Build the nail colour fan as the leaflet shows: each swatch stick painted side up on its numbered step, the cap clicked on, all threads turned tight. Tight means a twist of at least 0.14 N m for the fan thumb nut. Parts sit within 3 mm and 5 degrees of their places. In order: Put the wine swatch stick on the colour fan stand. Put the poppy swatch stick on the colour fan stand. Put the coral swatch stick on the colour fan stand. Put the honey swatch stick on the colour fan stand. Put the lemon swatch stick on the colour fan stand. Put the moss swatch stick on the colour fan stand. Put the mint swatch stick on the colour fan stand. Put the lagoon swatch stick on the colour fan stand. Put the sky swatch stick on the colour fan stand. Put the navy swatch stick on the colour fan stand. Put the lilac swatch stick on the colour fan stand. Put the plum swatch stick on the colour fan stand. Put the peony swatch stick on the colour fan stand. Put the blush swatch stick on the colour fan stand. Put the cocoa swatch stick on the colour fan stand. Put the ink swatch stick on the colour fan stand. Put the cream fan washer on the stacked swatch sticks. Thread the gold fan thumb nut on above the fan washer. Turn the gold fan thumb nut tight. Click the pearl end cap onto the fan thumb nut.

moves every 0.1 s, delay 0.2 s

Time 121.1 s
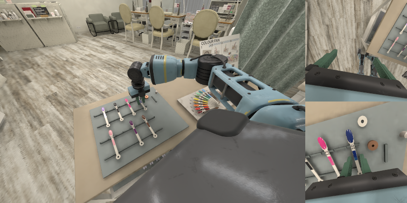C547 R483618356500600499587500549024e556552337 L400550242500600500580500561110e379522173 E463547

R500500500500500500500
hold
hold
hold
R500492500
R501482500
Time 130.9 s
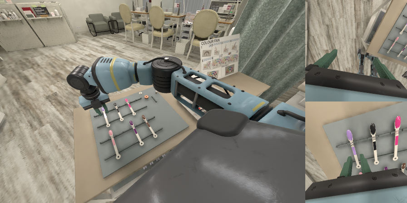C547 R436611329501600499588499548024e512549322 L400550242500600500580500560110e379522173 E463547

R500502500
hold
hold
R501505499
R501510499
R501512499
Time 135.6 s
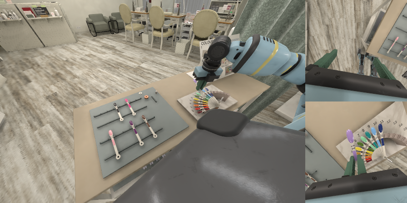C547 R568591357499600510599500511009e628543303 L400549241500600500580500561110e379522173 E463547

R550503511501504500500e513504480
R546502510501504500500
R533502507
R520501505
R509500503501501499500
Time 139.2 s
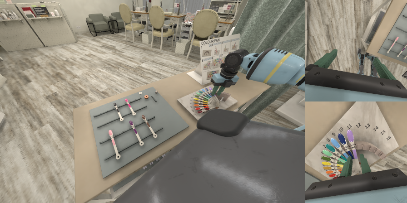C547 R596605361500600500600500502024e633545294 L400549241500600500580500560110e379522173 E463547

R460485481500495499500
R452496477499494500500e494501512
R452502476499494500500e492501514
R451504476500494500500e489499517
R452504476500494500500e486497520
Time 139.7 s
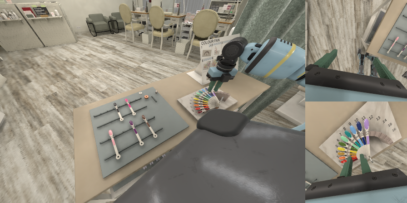C547 R578593352501600500600499509024e631544299 L400549241500600500580500560110e379522173 E463547

R452503476500494500500e483498523
R451503476500494501500
R451504476499494501500
R452504476499494500500
R452503477500494500500e467496531
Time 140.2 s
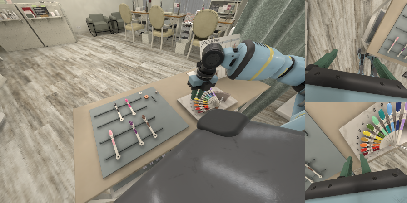C547 R551595339501600500598499520024e620543312 L400549241500600500580500560110e379522173 E463547

R451503476500494501500e462495530
R451503476500494501500e458496529
R452504476500494500500e452497528
R452503477500494500500e449497525
R451503476500494501500e445498521
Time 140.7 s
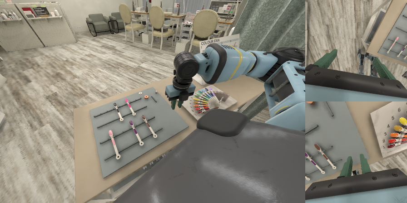C547 R524597326501600500595499531024e598541329 L400550242500600500580500560110e379522173 E463547

R451504476500495501500e444499517
R452505476500494501500e444501513
R453508477500494500500e442503508
R454513478500494500500e444505504
R460521480500494501500e452510500
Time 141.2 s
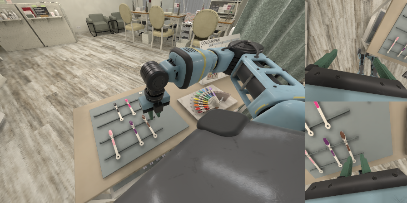C547 R500599314501600500591499540024e573540337 L400549241500600500580500560110e379522173 E463547

R469527484500495501500e464516498
R481524490e479514498
R493519496e492509499
R499510500
R500503500
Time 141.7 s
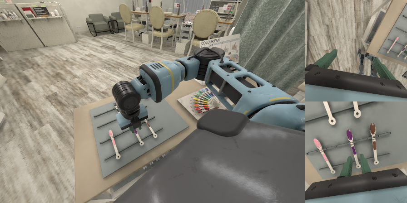C547 R481611304501600500587499548024e549547337 L400550242500600500580500560110e379522173 E463547

hold
R500500500
R500501501
R500505501
R500510501
R499512501
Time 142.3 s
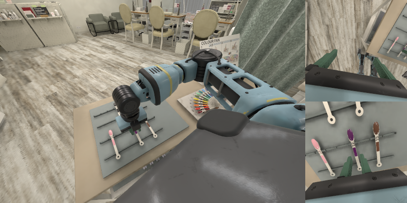C547 R481613304500600500587500548024e549547337 L400549241500600500580500560110e379522173 E463547

R499510501
R500507500
hold
R500501500
R500500500500500500476
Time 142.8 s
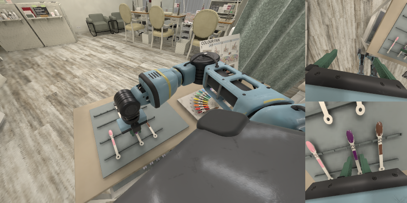C547 R480618305500600500588500548024e549550337 L400549241500600500580500560110e379522173 E463547

hold
hold
hold
hold
hold
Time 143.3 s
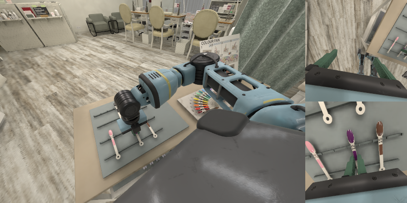C547 R480618305500600500588500548009e549550337 L400549241500600500580500561110e379522173 E463547

R500493500
R501484501
R506470503500502500500
R513461506501504500500
R525462513501506500500e529477502
R537469518501507500500
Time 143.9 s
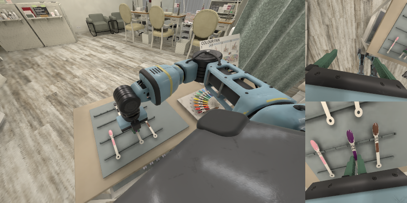C547 R482611305500600500588500547009e551547337 L400549241500600500580500560110e379522173 E463547

R544478521501508500500
R548485523501508500500
R549491523501508499500
R550494523502508499500
R549496523502507500500e556499480
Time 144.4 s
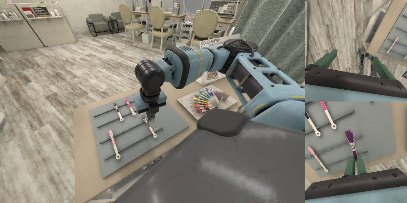C547 R501596315499600502594500535009e575540336 L400550241500600500580500560110e379522173 E463547

R550496524501507500500e556500475
R550495523501508500500e550502472
R550495523501508499500
R550496523502508500500
R549496523502508500500
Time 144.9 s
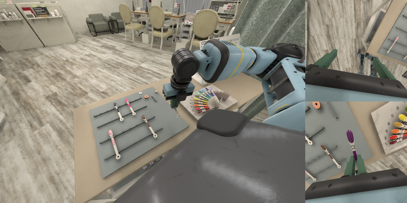C547 R532592329500600505598499520009e611540321 L400549241500600500580500561110e379522173 E463547

R550497524501508500500
R550497524501507500500
R550499524501507499500
R549499523502508499500
R549500523502508500500e517506474
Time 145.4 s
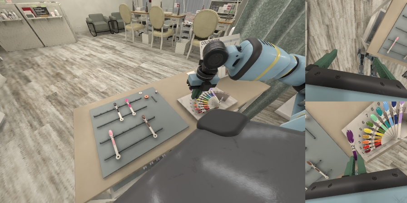C547 R556591340500600507600499507009e626543305 L400549241500600500580500560110e379522173 E463547

R550501524502508500500e515506476
R549502524501508500500e511504481
R549502523501508500500e509502484
R548502522502507500500e507502487
R543501521502506500500e505501491
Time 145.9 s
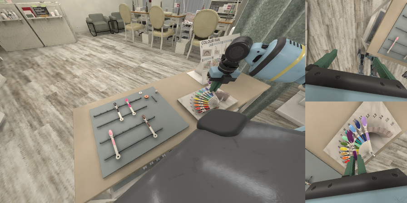C547 R584591353501599510600499492009e635545292 L400549241500600500580500561110e379522173 E463547

R532501516501504499500e503501496
R520501510e500501499
R509501504
R502500501500501500500
hold
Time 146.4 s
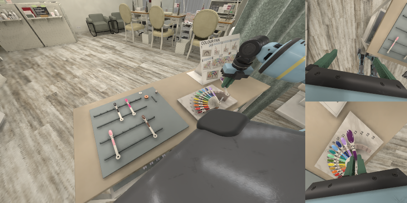C547 R604592362502599512599499483009e636546288 L400549241500600500580500560110e379522173 E463547

hold
R497501499
R493502498
R488504497
R486506496
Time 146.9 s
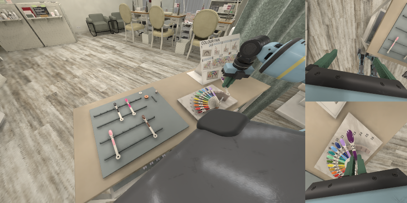C547 R604592363503599512598500482009e636546288 L400549241500600500580500561110e379522173 E463547

R491507497
R497507499
R500510499
R500514499
R500519500
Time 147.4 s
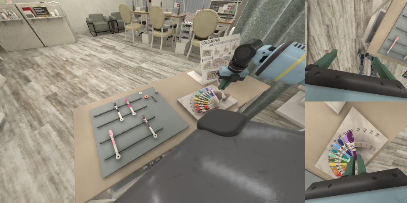C547 R599595361503599511598499482009e636546289 L400549241500600500580500560110e379522173 E463547

R500522500498500501500
R500519500495500501500
R500514501493500501500
R500509501493500501500
R500505500495500501500
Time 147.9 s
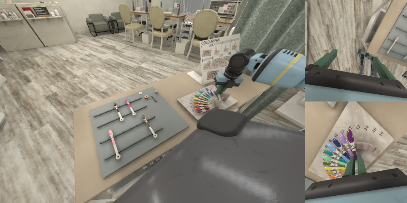C547 R599605361502600508598500482009e636545290 L400549241500600500580500560110e379522173 E463547

hold
hold
R500500500500500500515
hold
hold
